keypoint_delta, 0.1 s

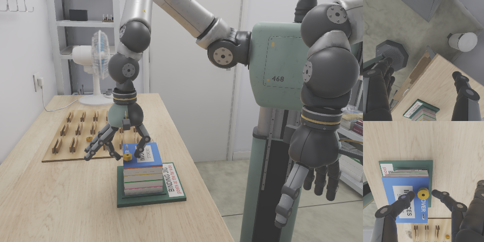R -137 357 706, 0 100 0, -96 0 -27, 35, tips 0 -27 145, 23 103 129, 0 25 147, -23 103 129. L 229 308 437, -1 100 -1, -74 -2 -67, 126, tips 0 73 145, 23 -71 147, 0 -71 147, -23 -71 147. Base. Camera 485, 1 34 94, 100 -3 0

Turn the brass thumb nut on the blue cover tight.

R500500500482500494519500505t500509500i500501499m500488497r500501499 L500500500504500503497500497t500500500i500500500m500501500r500500500 B500500500
